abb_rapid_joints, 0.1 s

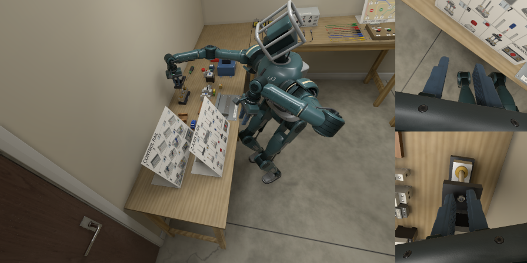R joints 93 47 -80 53 -98 103 -72, 565 -443 1021, -2 -3 -100, 97 -22 -1, 17. L joints 137 59 -102 121 -68 91 51, 381 217 1160, 30 -6 -95, -19 -98 0, 35. Torso joints 381. Base. Camera 717 807 1912, -11 -64 -76, -92 35 -16
T_ROB_R: MoveAbsJ [93.1,47.1,-79.7,52.7,-97.9,102.8,-72.4], vmax, fine, tool0;
T_ROB_R: g_MoveTo 16.6;
T_ROB_L: MoveAbsJ [137.2,58.6,-102.0,121.0,-68.5,90.7,51.2], vmax, fine, tool0;
T_ROB_L: g_MoveTo 35.0;
Set_torso [381.4];
Set_base [0.0,0.0,0.0];

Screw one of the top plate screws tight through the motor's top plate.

T_ROB_R: MoveAbsJ [93.4,46.6,-80.1,51.5,-97.7,102.9,-88.5], vmax, fine, tool0;
Set_base [-0.1,0.1,0.0];
